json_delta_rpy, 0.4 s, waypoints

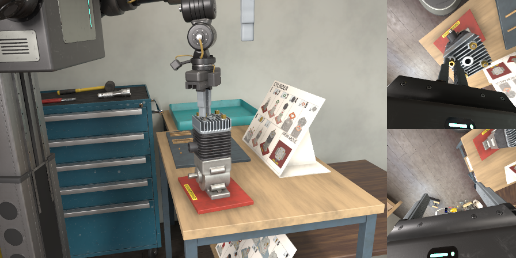R 585 -294 497, 0 0 -100, 0 100 0, 110. L 475 -2 274, 0 0 -100, 49 87 0, 12. Base. Camera 567 -980 518, -12 95 -29, 99 12 -4

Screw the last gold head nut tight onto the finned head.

{"right": {"position": {"x": 0.2, "y": 0.2, "z": 0.0}}, "left": {"position": {"x": -0.1, "y": 0.2, "z": -8.5}, "rotation": {"roll": 0.1, "pitch": 0.0, "yaw": -15.7}, "grip": 0.09}, "base": {"forward": 0.2, "left": 0.0, "turn_left": 0.0}}
